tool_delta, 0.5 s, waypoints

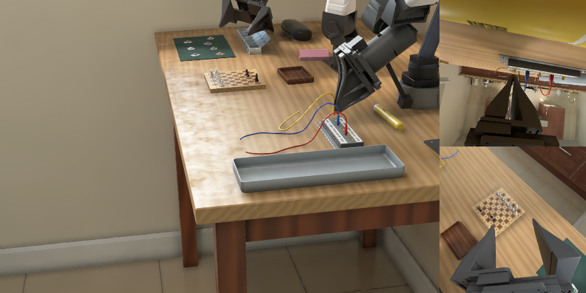R 22 422 1772, -43 68 -59, -89 -19 42, 75. L 218 497 1368, -81 57 -13, 14 -2 -99, 7. Camera 1336, -2 38 92, 100 4 0

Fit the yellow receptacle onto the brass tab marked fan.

R500500500 L502502501499500501493
